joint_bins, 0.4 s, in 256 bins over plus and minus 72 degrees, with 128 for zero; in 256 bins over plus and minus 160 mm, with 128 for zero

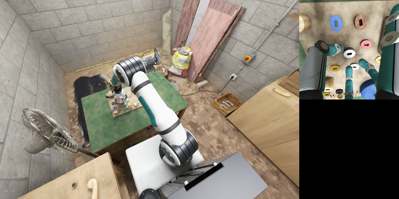R joints -13 54 88 0 32 69, 662 145 56, 10 2 -99, 57 -82 4, 49, tips 0 -33 147, 109 -35 133, 19 26 146, -19 26 146, -111 -36 131. Torso joints 778. Base. Camera 10 157 894, 53 -25 -81, -42 -91 0

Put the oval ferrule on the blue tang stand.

128 133 118 128 142 128 80 128 128 128 126 128 130 128 128 128 128 128 128 128 128 128 128 128 128 128
